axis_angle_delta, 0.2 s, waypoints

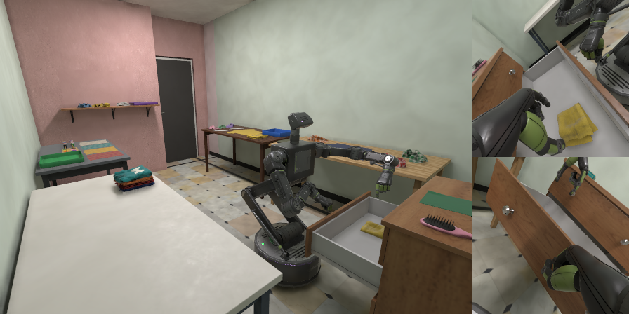R 275 70 579, 17 8 -98, 87 45 19, 0, tips 35 65 102, 20 42 64, 5 40 64, -10 38 59, -22 38 55. L 478 300 735, 1 1 -100, -16 99 0, 47, tips 15 -4 124, 15 -90 125, 6 -43 74, -10 -40 66, -21 -39 60. Base. Camera 1049 -1215 1370, -79 55 -27, 58 81 -2

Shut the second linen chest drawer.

right position: 0.0 -0.1 -1.2; rotation: 0.75 -0.20 -0.63 0.3; thumb: 0.0 0.0 0.0; index: 0.0 0.0 0.1; middle: 0.0 0.0 0.0; ring: 0.0 0.0 0.0; little: 0.0 0.0 0.1
left position: -0.3 0.3 0.1; rotation: -0.11 0.08 0.99 0.5; gripper: 4.7; thumb: 0.0 0.1 0.0; index: 0.0 0.0 0.0; middle: 0.0 0.0 0.0; ring: 0.0 0.0 0.0; little: 0.0 0.0 0.0
base: 0.0 0.0 0.0
